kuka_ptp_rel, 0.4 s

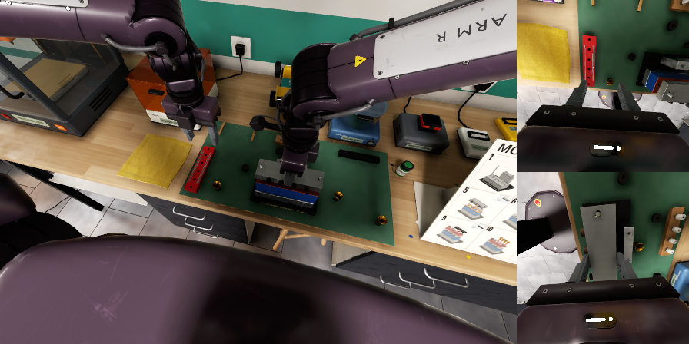R joints 129 5 -124 110 -50 26 -77, 401 5 909, 0 0 -100, 100 0 0, 50. L joints 136 49 -133 119 -71 21 -28, 425 242 945, 0 0 -100, 0 -100 0, 57. Torso joints 664. Base. Camera 121 18 1359, 50 12 -86, 24 -97 0

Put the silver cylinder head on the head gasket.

R: PTP_REL {A1 -2.14, A2 -0.89, A3 -1.09, A4 -0.51, A5 0.79, A6 -2.16, A7 0.05}
R: GRIP(39.7)
